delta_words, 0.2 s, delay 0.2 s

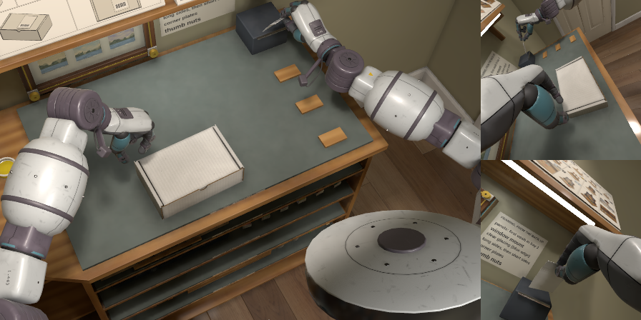R 162 1238 1207, -37 58 73, -27 -82 51, 0, tips 22 49 152, 26 64 155, 8 56 79. L -213 1254 781, -8 100 -6, -77 -10 -63, 12, tips 21 -35 154, 23 -81 155, 8 -54 93. Base. Camera 2261, 3 85 52, 100 -3 0

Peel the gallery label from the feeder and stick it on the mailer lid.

R left 11 down 2 near 20 tipaway 0t501507498i502488496m500500500 L right 0 close 1t500500500i500499500m500500500 B500500500
